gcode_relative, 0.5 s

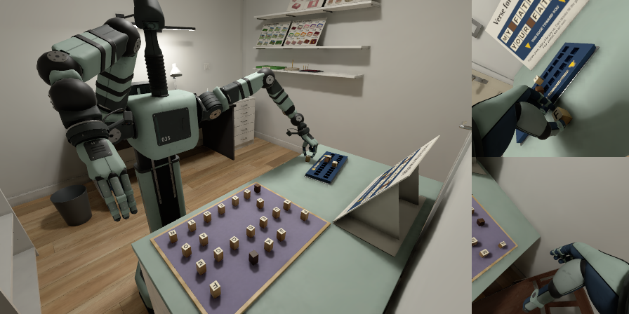R 482 -290 303, 0 0 -100, 100 0 0, 81, tips 13 -10 103, 18 89 104, 3 90 105, -11 90 102. L 359 641 38, -1 0 -100, -99 -13 1, 13, tips 13 -21 104, 13 -57 105, 6 -37 61, -8 -34 55. Base. Camera 885 -354 561, -67 59 -45, 67 74 -1

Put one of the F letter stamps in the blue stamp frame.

T1 G91 G1 X0.0 Y-0.4 Z-0.1
T2 G91 G1 X0.0 Y-0.3 Z-10.0 A-0.3 B0.2 C-0.3 S7.9
T2 M100 (thumb) 0.0 -3.0 0.5
T2 M100 (index) -0.1 2.5 0.5
T2 M100 (middle) -1.0 0.0 1.0
T2 M100 (ring) -0.7 -0.2 1.1
